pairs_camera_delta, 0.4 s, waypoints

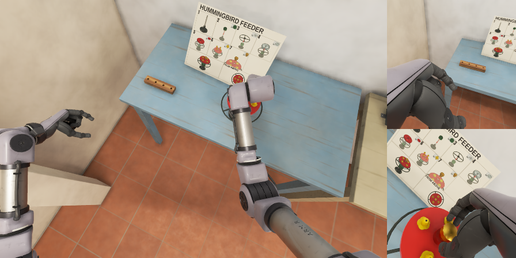R 219 -143 777, 0 37 93, 33 -88 34, 39, tips 15 19 124, 23 74 125, 5 73 125, -11 40 64, -27 38 57. L -380 -7 676, 62 28 73, 14 88 -46, 31, tips 15 -15 125, 23 -79 126, 5 -43 74, -11 -40 66, -27 -38 59. Base. Camera 855, 0 -36 -93

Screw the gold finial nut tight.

R: position x=+0 y=+1 z=-1 rotation rx=+0.0 ry=-18.8 rz=-48.2 grip=-2 thumb thumb_x=+1 thumb_y=+1 thumb_z=+0 index index_x=+0 index_y=+0 index_z=+0 ring ring_x=+0 ring_y=+0 ring_z=+2 little little_x=+0 little_y=+0 little_z=+3 | L: position x=+1 y=+0 z=+0 grip=+1 thumb thumb_x=+0 thumb_y=+0 thumb_z=+0 index index_x=+0 index_y=+1 index_z=+0 middle middle_x=+0 middle_y=+0 middle_z=+0 ring ring_x=+0 ring_y=+0 ring_z=+0 little little_x=+0 little_y=+0 little_z=+0
